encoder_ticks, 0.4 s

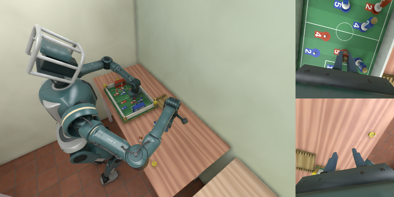R joints 90 67 -81 95 -89 99 -96, 460 -388 208, 0 0 -100, -84 -54 0, 46. L joints 85 13 -102 85 82 -91 163, 460 61 65, 0 25 -97, 100 0 0, 14. Torso joints 388. Base. Camera 100 -703 925, 38 58 -72, 84 -54 1
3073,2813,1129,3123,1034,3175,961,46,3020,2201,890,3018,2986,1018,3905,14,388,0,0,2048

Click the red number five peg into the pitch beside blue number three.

3073,2808,1128,3115,1034,3176,958,46,2996,2195,879,2998,2969,1037,3897,0,387,0,0,2048
